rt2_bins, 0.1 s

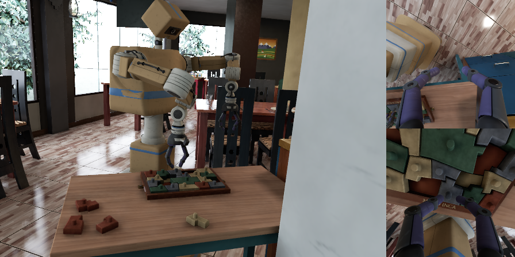R 233 -178 785, -1 -3 -100, -59 -81 3, 24, tips 0 -22 146, 0 18 147. L 331 271 879, 1 1 -100, 82 57 1, 45, tips 0 31 146, 0 -30 146. Base. Camera 797 -1315 1261, -38 89 -23, 91 41 5

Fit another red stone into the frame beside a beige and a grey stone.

0 132 115 130 129 128 126 165 128 128 128 128 128 128 128 128 128 128 128 128 164 128 128 128 128 128 128 128 128 128
